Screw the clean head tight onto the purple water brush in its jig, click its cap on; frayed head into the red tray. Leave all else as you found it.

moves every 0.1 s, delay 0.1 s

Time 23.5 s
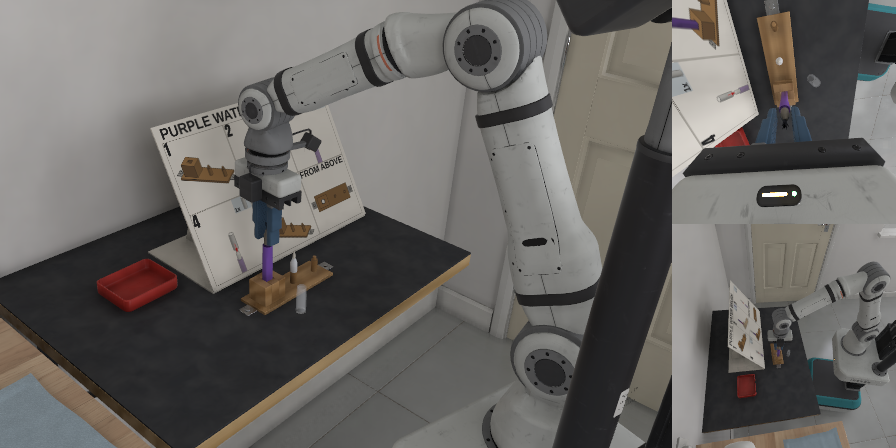C529 R477646500500600500562500422020e547549452

R500500500500560500500
R500500500500561500500
R500500500499561500500
R500499499499560500500
R501499500500560500500
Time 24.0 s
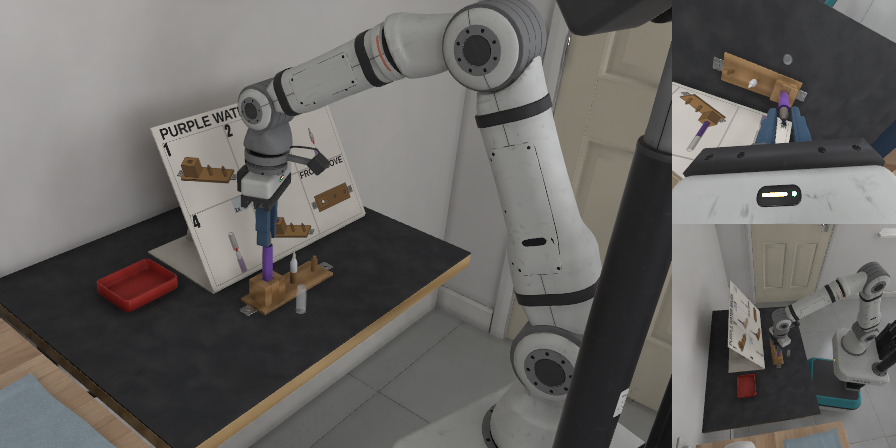C529 R477646500500600499463499407020e547549452

R500500500500560499500
R500500500500560499500
R500500500499560500500
R500499500500560500500
R500500500500560500500
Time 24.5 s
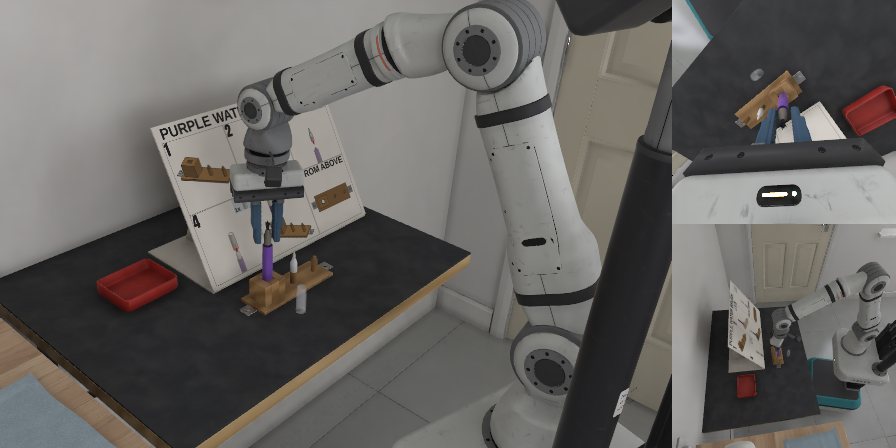C529 R477646500500600499401500485020e547549452

R500500500500560500500
R500500500500561500500
R500499500500561500500
R500500500500560500500
R500500500500560500500
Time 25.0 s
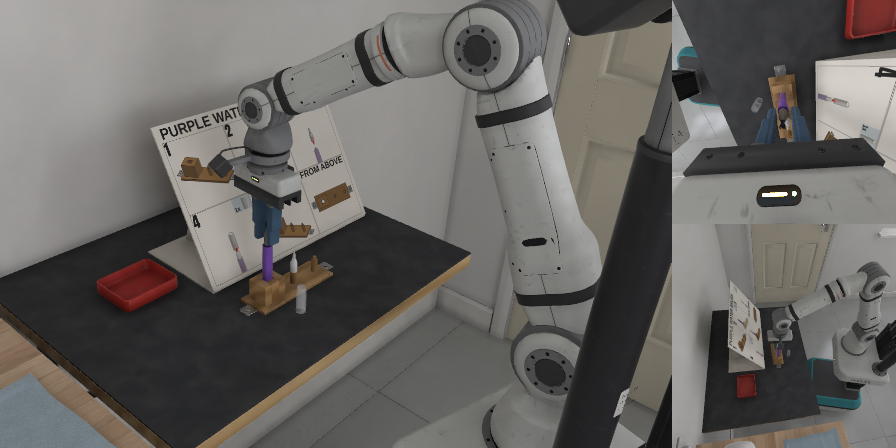C529 R477646500500600500437500578020e547549452

R501500500500560500500
R500500500500560500500
R500500499500558500500
R500499500500539500500
R500500500500517500500
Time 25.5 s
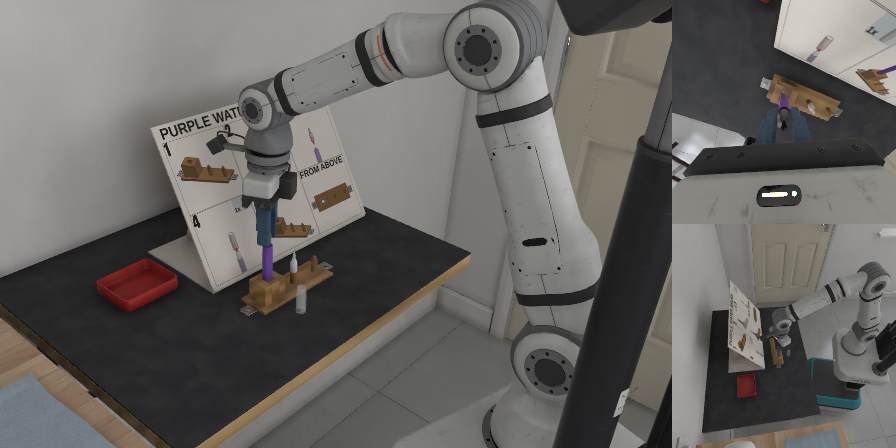C529 R477646500500600500533500594020e547549452

R500500500
hold
hold
R500499500500500500480
hold
hold
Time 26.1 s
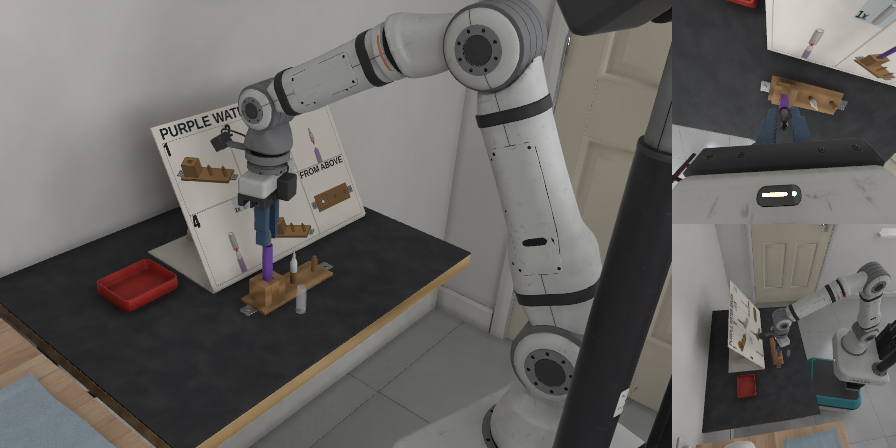C529 R477646500500600500539500592015e547549452

hold
R500500500500490500500
R500500500500468500500
R500500500500449500500
R500500500500441500500
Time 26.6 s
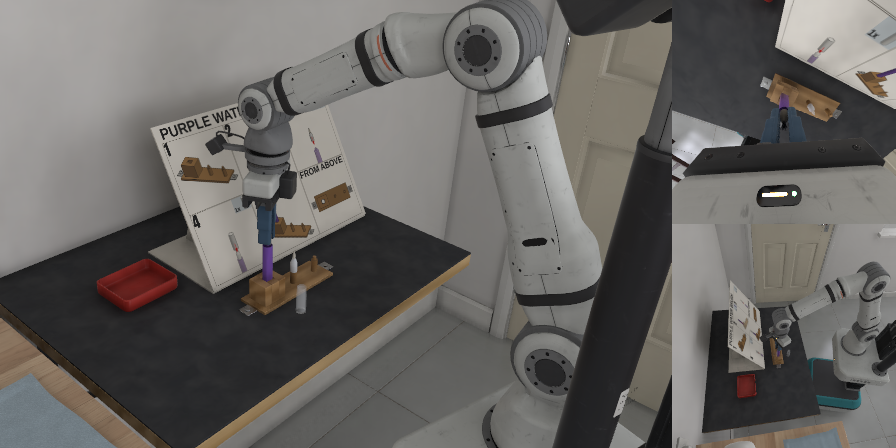C529 R477646500500600500513500599011e547549452

R500500500500440500500
R500500500500440500500
R500500500500439501500
R500500501500439501500
R500500501500440501500
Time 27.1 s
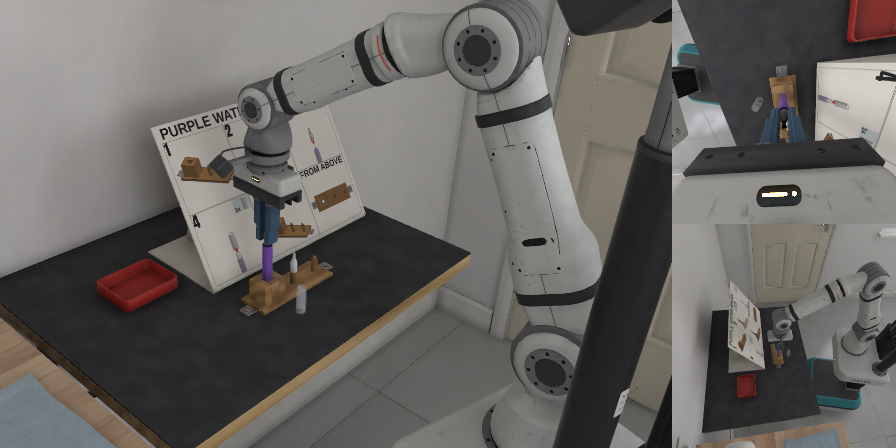C529 R477646500500600499420501561011e547549452

R500500501501440501500
R499500501501440501500
R499500500501440501500
R499500500500440500500
R500500500500439500500
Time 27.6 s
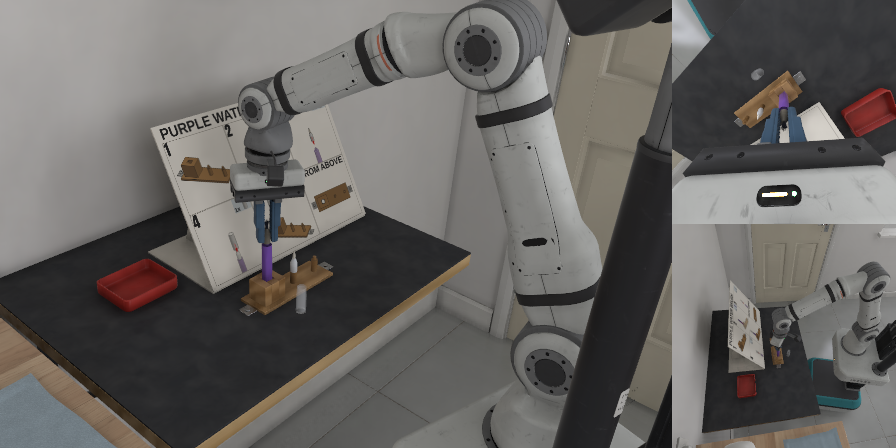C529 R477646500500600499407500462011e547549452

R500500500500439501500
R500500500500440501500
R500500500500440501500
R499500500500440501500
R499500500500440501500
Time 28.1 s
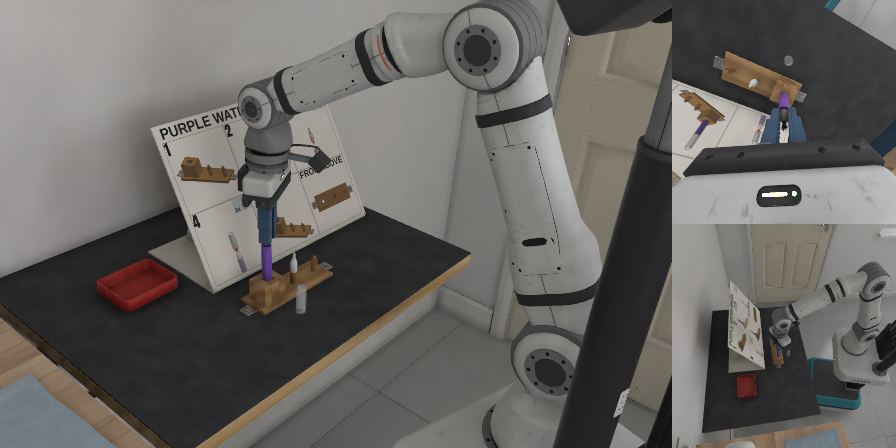C529 R477646500500600499487499401011e547549452

R499500500500440501500
R499500500500440501500
R500500500500440501500
R500500500500439501500
R500500500500439501500
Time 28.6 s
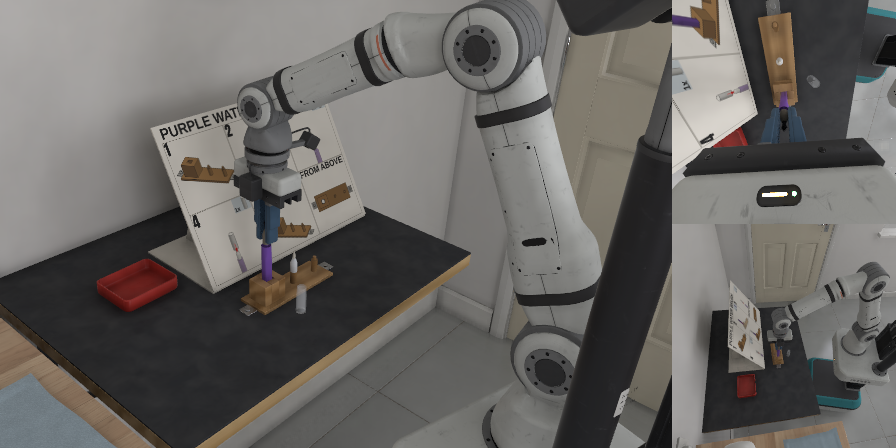C529 R477646500501600499579499438011e547549452

R499500500500440501500
R499500500500440501500
R500500499500440501500
R500500499500440501500
R500500500500450501514
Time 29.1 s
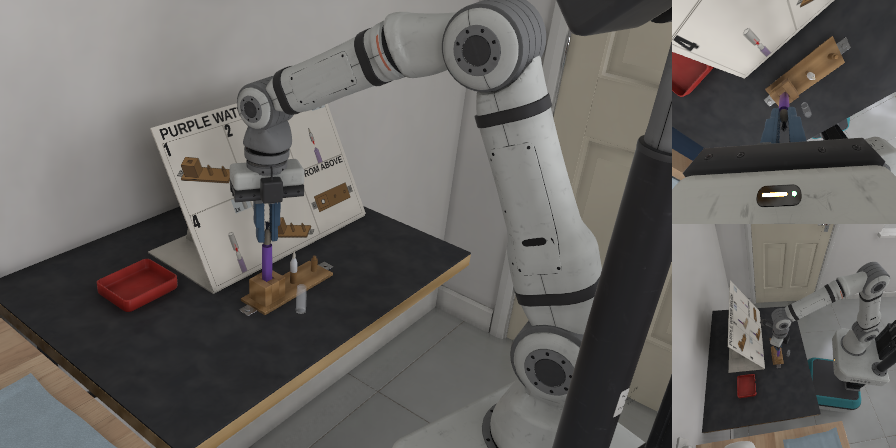C529 R477646500501600499593500537011e547549452

R499500500500472501509
hold
R500500500500499500500
R501500500500510500500
R500500500500531500500
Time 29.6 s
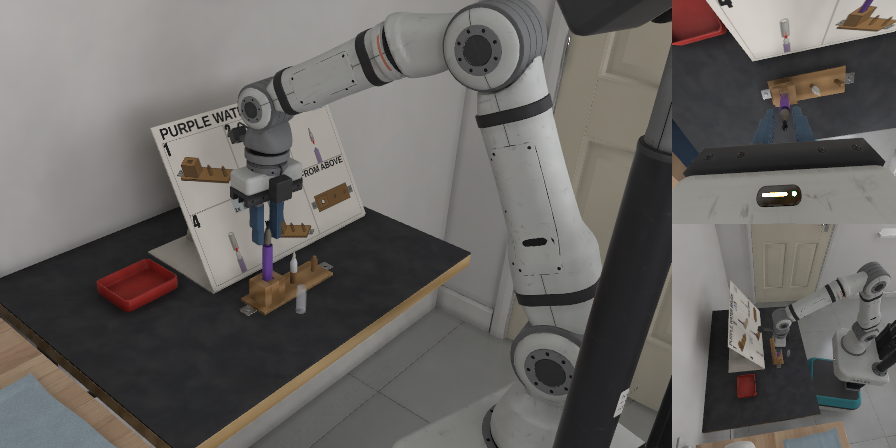C529 R477646500500600500575500567025e547549452

R500499500500549500500
R500499500500556500500
R500500500500557500500
R501500500499558500500
R500500500499558500500
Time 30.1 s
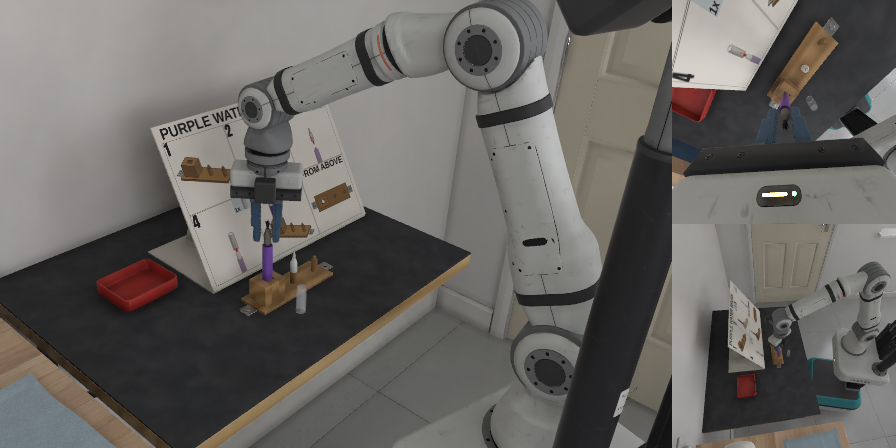C529 R477646500500600500599500488020e547549452

R500500500500558499500
R500500500500557499500
R500500499500557500500
R500500500500557500500
R500499500500558500500
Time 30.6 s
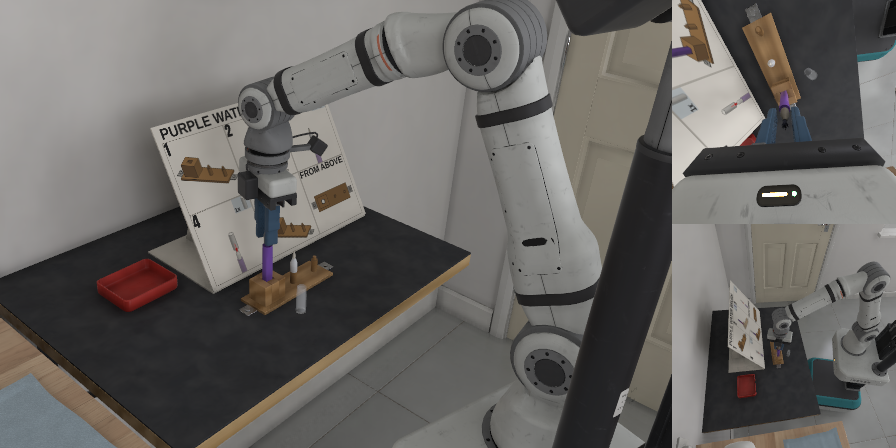C529 R477646500500600500543500410020e547549452

R500500500500548499500
R501500500500527500500
hold
hold
hold
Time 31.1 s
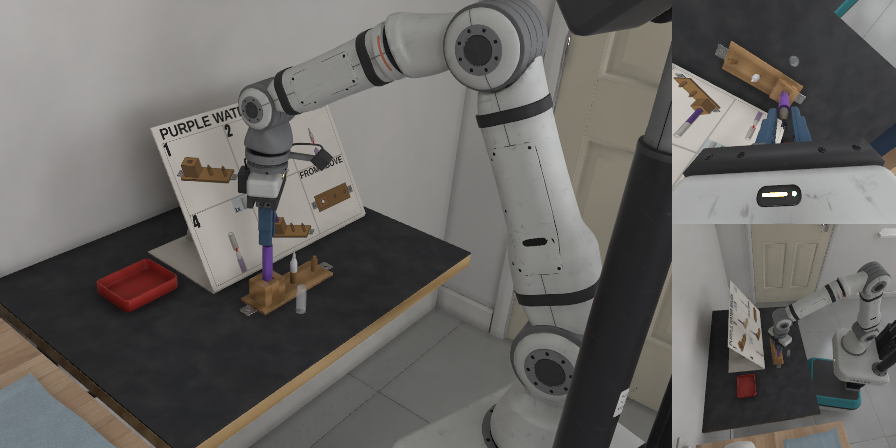C529 R477646500500600500491500400020e547549452

R500499500500500500480
hold
hold
hold
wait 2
R500500500500490500500
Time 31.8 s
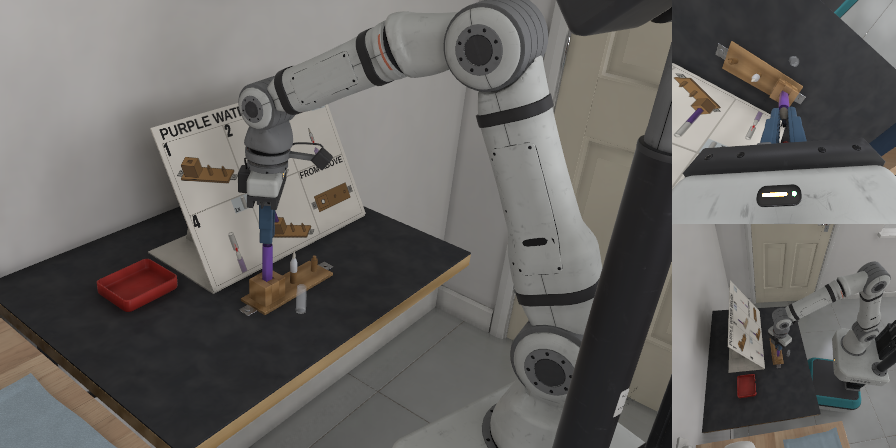C529 R477645500500600500491500400011e547549451

R500500500500469500500
R500500500500451500500
R500500500500443500500
R500500500500443500500
R499499500500443500500
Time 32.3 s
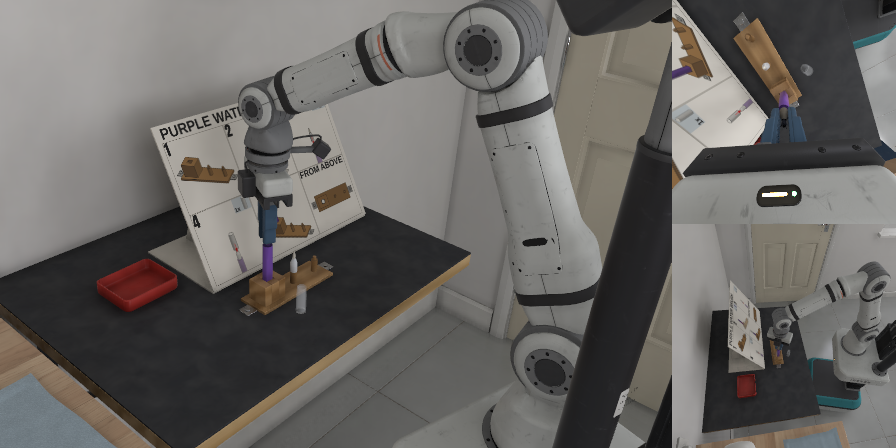C529 R477645500500600499546499411011e547549452

R499499500500443501500
R500499500500442501500
R500499500500442501500
R500499500501442501500
R499499500501443501500
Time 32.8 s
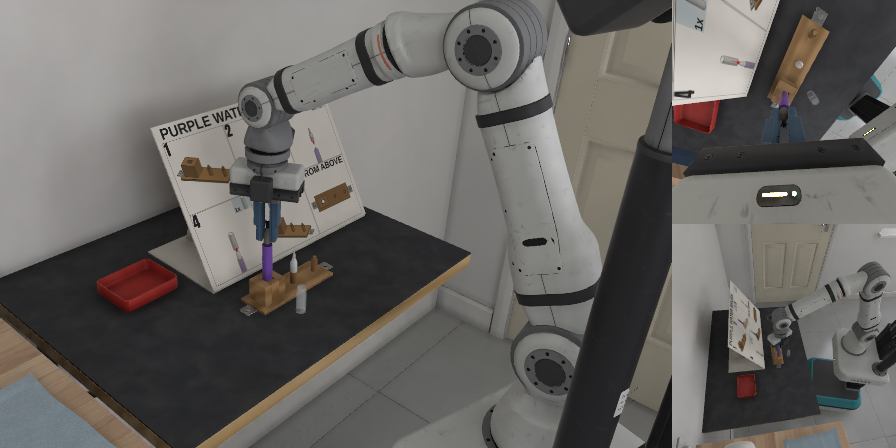C529 R477645500500600499600500490011e547549452

R500499500500443500500
R500496500500453500500
R500491500500473500500
R501488500
R501490500
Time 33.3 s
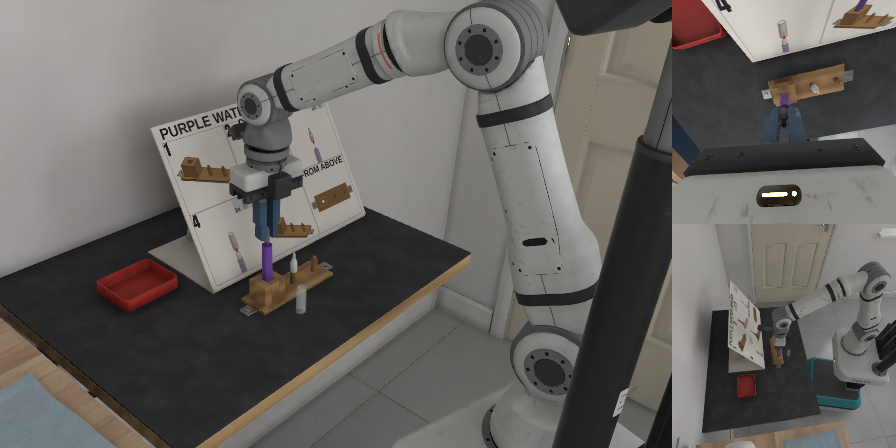C529 R477644500500600500575500566011e547548451

R500495500
hold
hold
hold
R490499499502500502500
R479500497505501504500
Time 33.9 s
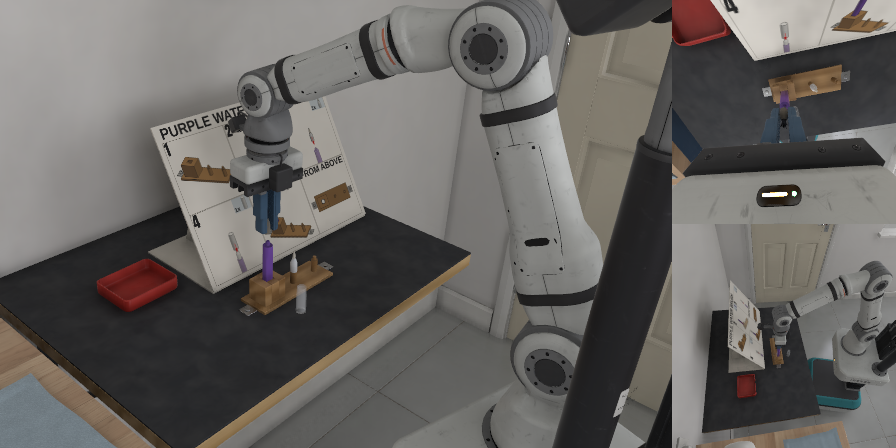C529 R477641500500600500574500567011e548548451

R463505495508501507500
R453510494510502509500
R446514493512502510500
R444514492513502511500
R443514492513502512500
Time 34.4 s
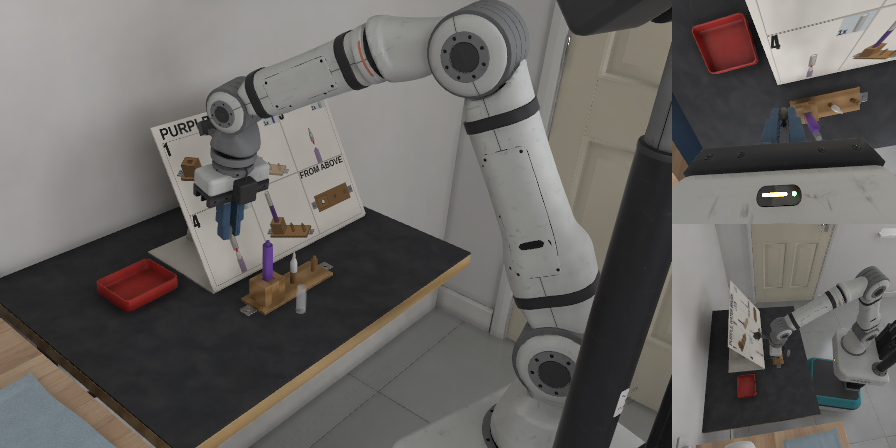C529 R458644499490598514576499565011e541551450

R443514493512502512500
R444515493512502512500
R445516495512502512500
R452521500512501512500
R460526507511501511500
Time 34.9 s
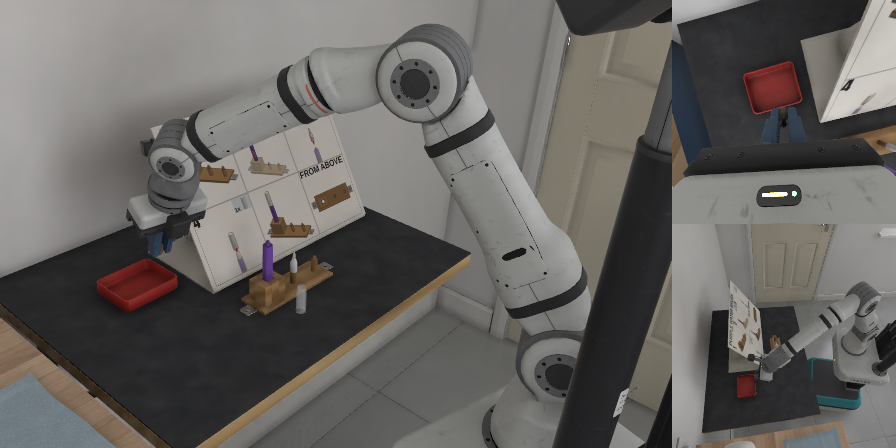C529 R430652496474590536579499561011e525559448

R473525509508501508500
R485519509505501505500
R494512507503500503500
R498507505502500502500
R499503502
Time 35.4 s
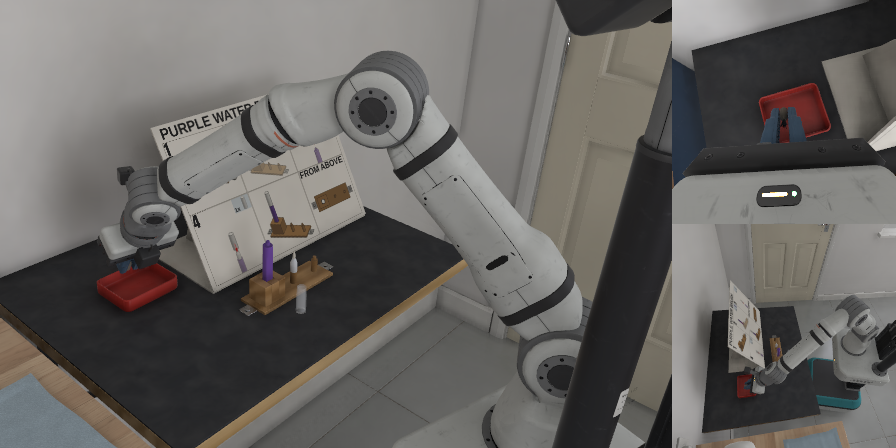C529 R418662500464581547580500560011e515567449

hold
hold
R497509505500501500500
R493517509
R493523510500501501500
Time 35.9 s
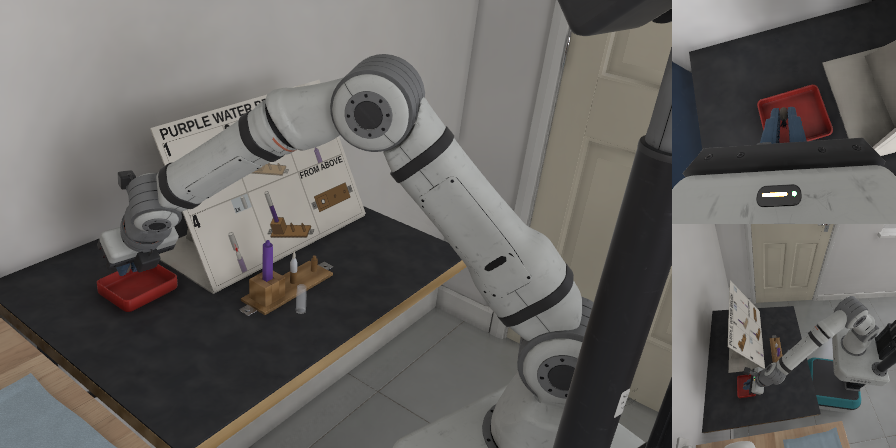C529 R417665502464580548580500560011e514568449

R496519506500501501500
R499513502
R499508500
hold
hold
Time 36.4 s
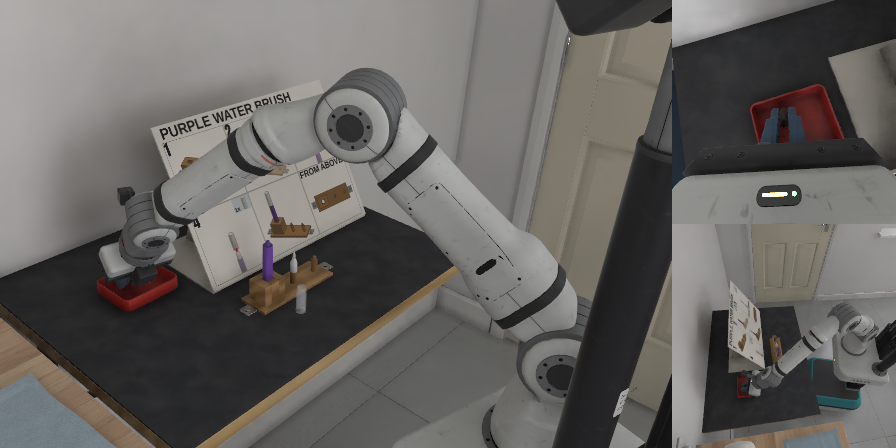C529 R415672504464580549581501559011e510573452

hold
R500500500500500500515
R500500500500500500507
hold
hold
hold
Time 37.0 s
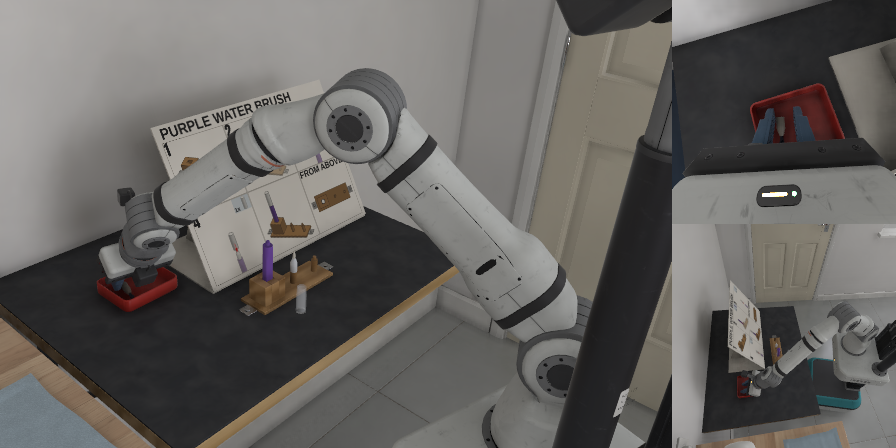C529 R415672504464580549581501559026e510573452

hold
hold
hold
hold
R502489498498501500500
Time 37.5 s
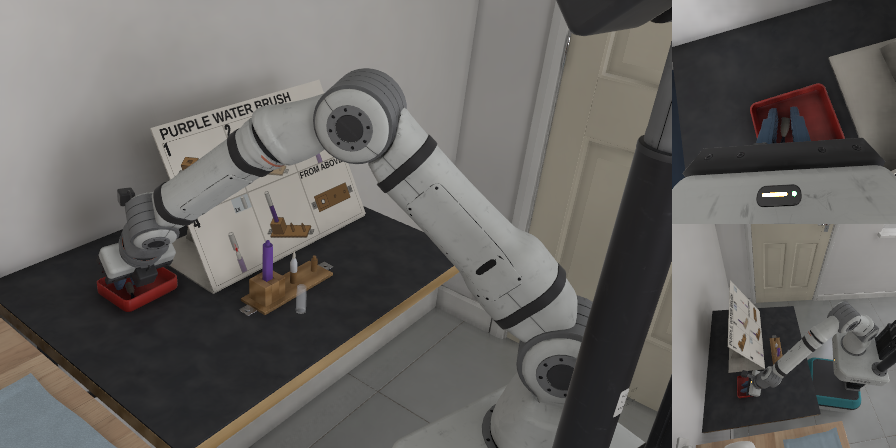C529 R415672504464580549581501559018e510573452

R504476496497502499500
R506461494495503499500
R509454491494504499500
R517451492492506498500
R528455493490507497503
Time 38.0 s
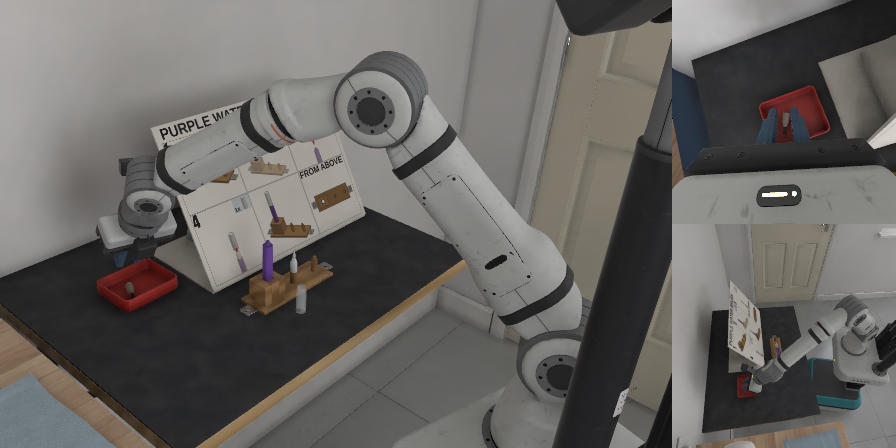C529 R418657501467583544584504555018e516567450

R541468497488508496500
R551482501488509496504
R557489506487510495500
R558490508487511495500
R558490510487511494500
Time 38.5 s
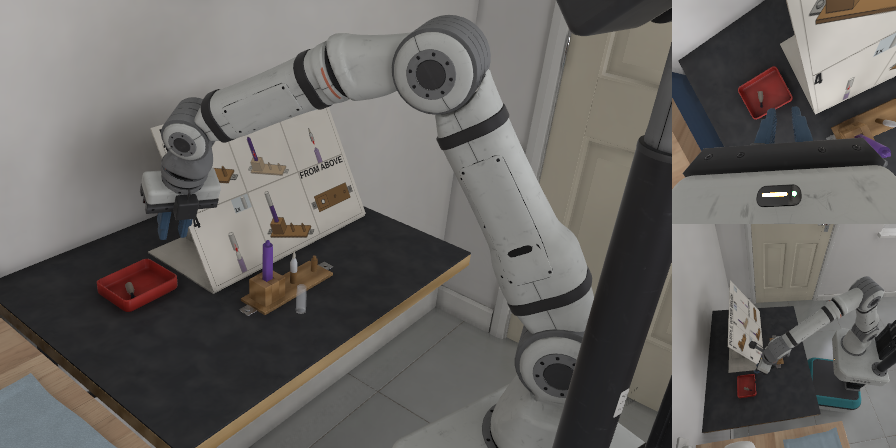C529 R441644500477593530591509540022e532555448

R557490512488511493503
R556490515488511493500
R556490517488511493500
R555490519489511493500
R553492520489511492503
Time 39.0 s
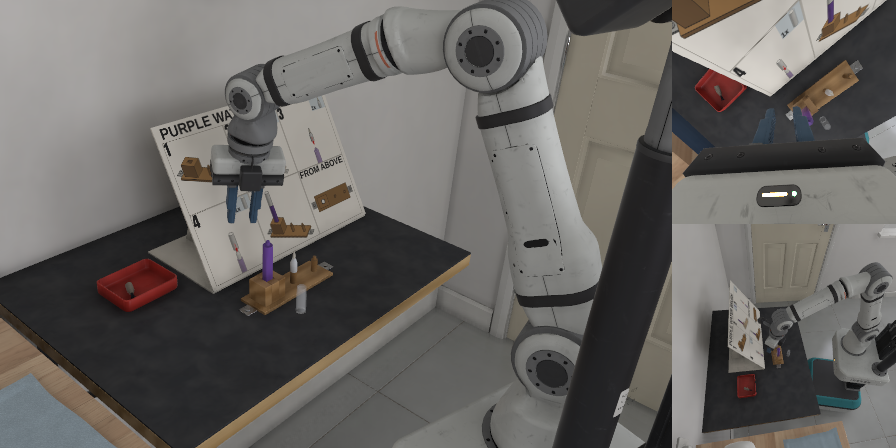C529 R469639506490599512597507521025e547548450

R547503520490510492500
R539516518492508493500
R524532511496505496500
R510541504
R502538500
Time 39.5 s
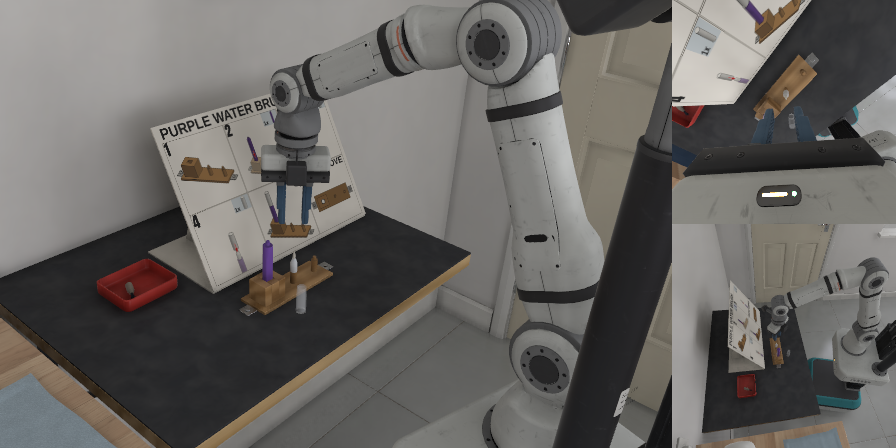C529 R487646512499600500600501508028e551548455

R501527500500500499500
R501515500
R500508500
hold
R500501500
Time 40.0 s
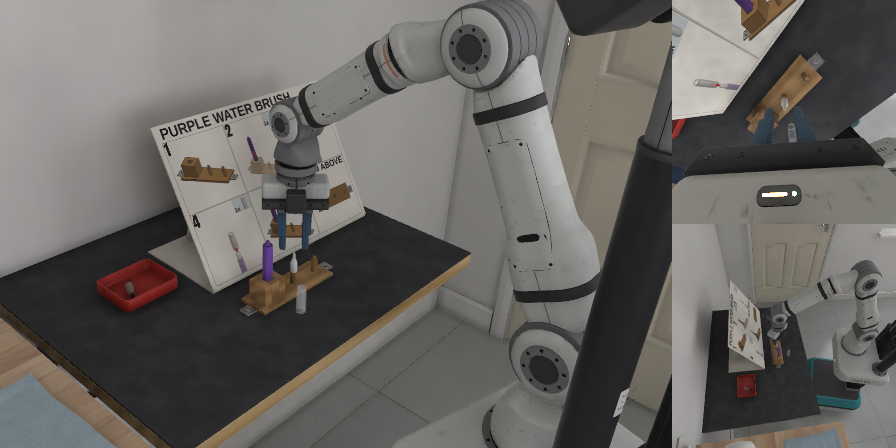C529 R488656512500600499600500508028e547551458

hold
hold
R501510500
R501521500500500500497
R500525500
R500521500
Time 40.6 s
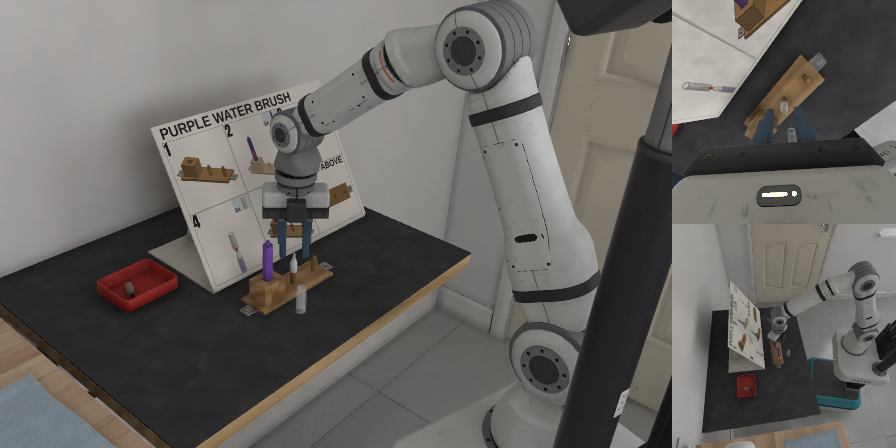C529 R488662513500600499600500508027e546552460

R500514500
R500508500
R500503500
hold
hold
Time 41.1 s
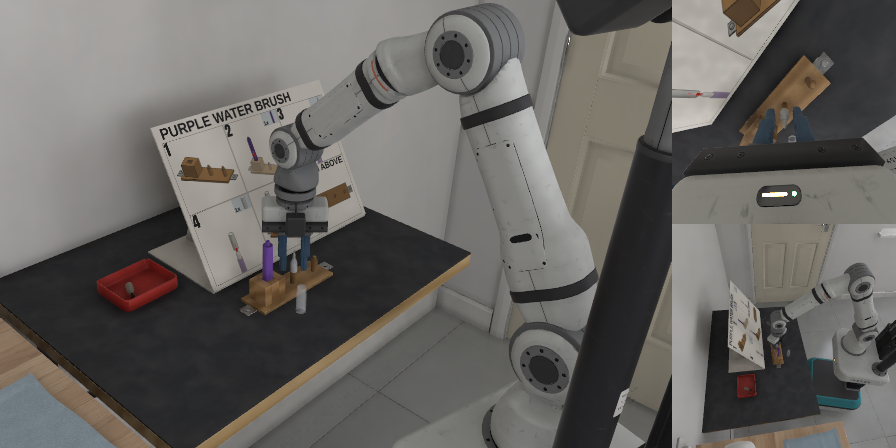C529 R488667513500600499600500508025e543553462

R500500500500500500475
hold
hold
hold
hold
hold
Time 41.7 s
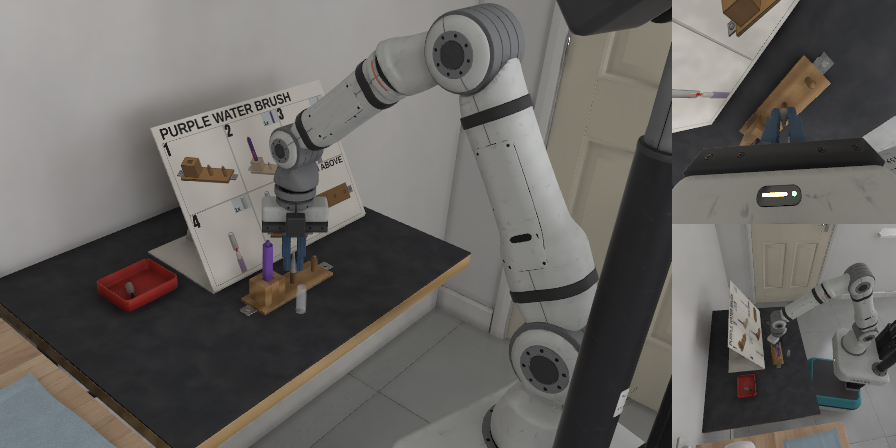C529 R488667513500600499600500508011e543553462

R500496500
R500489500
R500478500500497500500
R500467500500493500500
R500458500500488500500
R500454499500484500500
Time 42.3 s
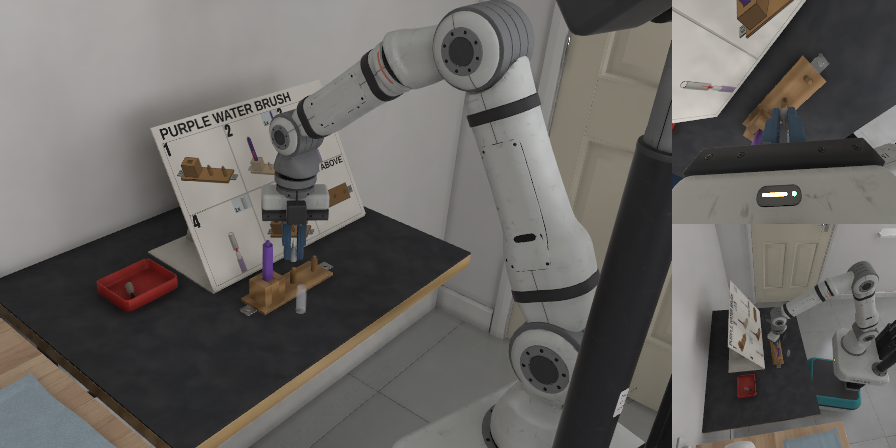C529 R488659513500600500599500512011e546551459

R497457496500482500500
R493465491500481500500
R487477484500481500500
R482488478500481500500
R481497476500482500500
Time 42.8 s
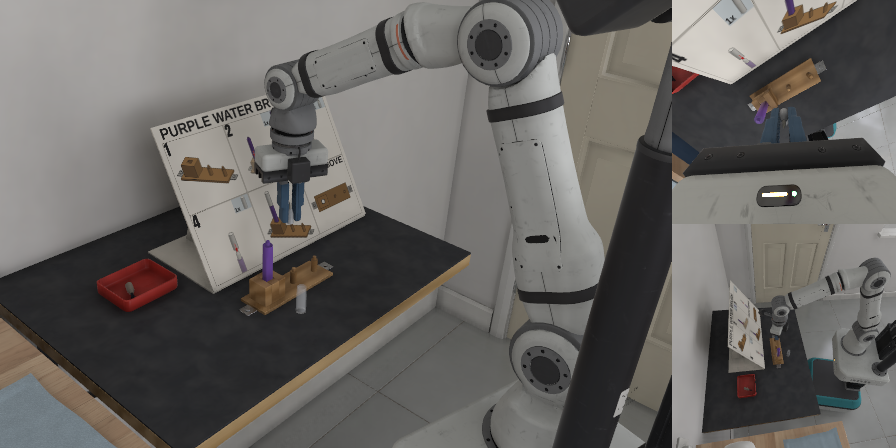C529 R485640509500600500591500541011e551548453

R482503478499483500500
R487507484499486500500
R493509491500490500500
R498508497500494500500
R500506499500496500500
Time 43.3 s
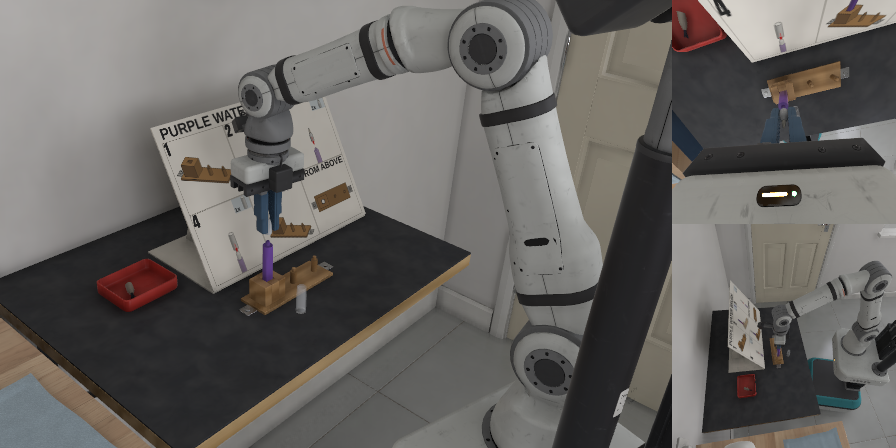C529 R477642500500600500577500564011e548548451

R500504500
hold
hold
hold
R501502500
R501505500500501500500
